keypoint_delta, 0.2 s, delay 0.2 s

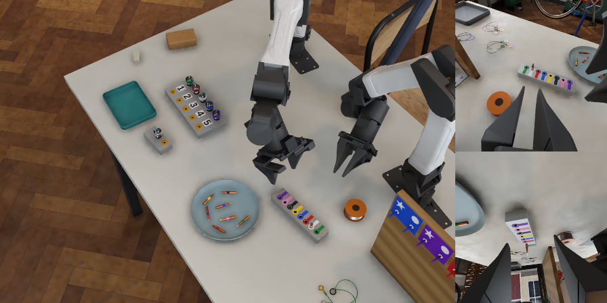R 109 1086 714, 38 81 -45, 75 1 66, 66. L 242 1048 693, -46 49 -74, -82 10 57, 20. Camera 1162, -2 81 58, 100 2 0

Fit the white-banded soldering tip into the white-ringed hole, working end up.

R501488518504501504497501498 L500500500500500500500500500
